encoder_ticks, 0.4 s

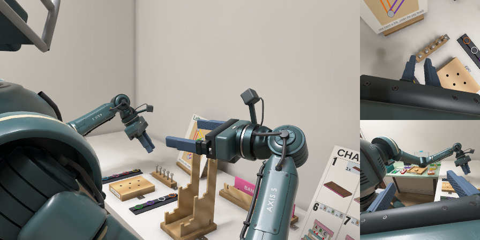R joints 41 30 -14 103 -52 87 -52, 391 -98 340, -32 95 -7, 94 32 9, 110. L joints 43 40 -11 73 -117 87 -48, 598 383 119, 43 -36 -83, -73 -68 -9, 20. Torso joints 376. Base. Camera -9 -586 530, 59 77 -25, 80 -60 3
2519,2393,1886,3217,1459,3043,1453,110,2537,2507,1924,2874,711,3035,1500,20,376,0,0,2048

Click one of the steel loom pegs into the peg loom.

2519,2393,1886,3217,1459,3043,1453,110,2615,2454,1861,2712,689,3039,1451,20,377,0,0,2048
